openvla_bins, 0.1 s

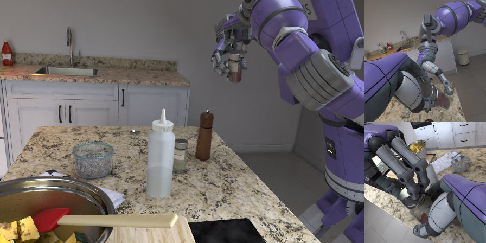R 176 -174 972, 50 79 -36, -85 35 -41, 54, tips 15 12 124, 23 81 125, 6 81 125, -10 40 66. L 175 -222 935, 5 79 61, 45 52 -72, 32, tips 15 -23 124, 24 -69 125, 7 -72 125, -10 -43 55. Camera 1353, 8 -95 -30

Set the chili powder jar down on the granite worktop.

128 128 128 128 128 128 120 128 129 128 128 127 128 128 127 128 128 128 128 128 128 128 128 128 128 46 128 128 128 128 128 128 128 128 128 128 128 128
